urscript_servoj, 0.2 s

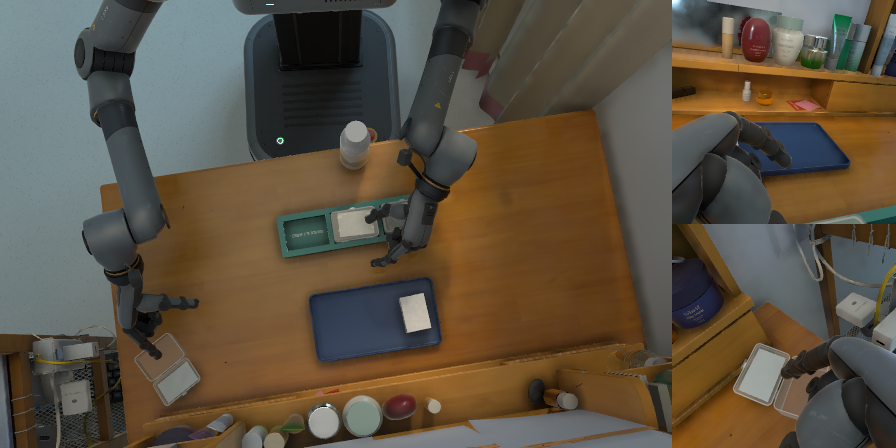R joints 11 36 -8 104 34 -63 88, 643 -288 95, 35 69 -64, 66 -66 -35, 70, tips 17 -12 122, 29 105 124, 6 44 75, -13 40 66. L joints -13 15 -19 124 26 -49 40, 502 89 55, 16 -72 -68, -99 -13 -9, 45, tips 18 -4 124, 27 -89 125, 6 -44 75, -13 -40 67. Torso joints 595. Base. Camera 688 4 1449, -16 1 -99, 5 100 0
servoj([0.1936, 0.6273, -0.1378, 1.8133, 0.5989, -1.1022, 1.5362]) # right
rq_move(69) # right
set_thumb([0.017, -0.012, 0.122]) # right
set_index([0.029, 0.105, 0.124]) # right
set_middle([0.006, 0.044, 0.075]) # right
set_ring([-0.013, 0.040, 0.066]) # right
servoj([-0.2245, 0.2563, -0.3265, 2.1718, 0.4533, -0.8466, 0.6921]) # left
rq_move(135) # left
set_thumb([0.018, -0.004, 0.124]) # left
set_index([0.027, -0.089, 0.125]) # left
set_middle([0.006, -0.044, 0.075]) # left
set_ring([-0.013, -0.040, 0.067]) # left
set_torso([0.595])
set_base([0.000, 0.000, 0.0000])

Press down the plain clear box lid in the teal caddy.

servoj([0.1943, 0.6275, -0.1377, 1.8135, 0.5990, -1.1031, 1.5367]) # right
set_thumb([0.017, -0.012, 0.123]) # right
set_index([0.029, 0.106, 0.124]) # right
set_middle([0.006, 0.045, 0.074]) # right
servoj([-0.2236, 0.2516, -0.3302, 2.1676, 0.4476, -0.8439, 0.6925]) # left
rq_move(132) # left
set_thumb([0.017, -0.004, 0.124]) # left
set_index([0.028, -0.089, 0.125]) # left
set_middle([0.006, -0.043, 0.075]) # left
